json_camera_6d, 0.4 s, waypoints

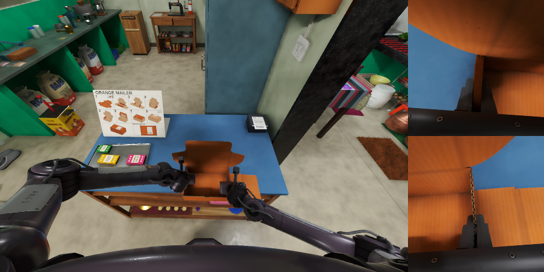R 129 243 766, 1 9 100, 100 2 -2, 3. L -95 215 789, 1 17 99, 100 2 -1, 9. Base. Head 0 50. Camera 1578, 0 -64 -77
{"right": {"position": [0.129, 0.243, 0.766], "rotation": [0.021, -0.996, 0.085, 1.000, 0.019, -0.016], "gripper": 0.003}, "left": {"position": [-0.095, 0.215, 0.789], "rotation": [0.023, -0.985, 0.170, 1.000, 0.021, -0.015], "gripper": 0.009}, "base": [0.000, 0.000, 0.000], "head": [-0.002, 0.872]}

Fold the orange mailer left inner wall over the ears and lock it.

{"right": {"position": [0.129, 0.243, 0.766], "rotation": [0.019, -0.996, 0.084, 1.000, 0.018, -0.015], "gripper": 0.000}, "left": {"position": [-0.097, 0.230, 0.807], "rotation": [0.052, -0.984, 0.169, 0.998, 0.059, 0.035], "gripper": 0.007}, "base": [0.000, 0.000, 0.001], "head": [-0.001, 0.872]}
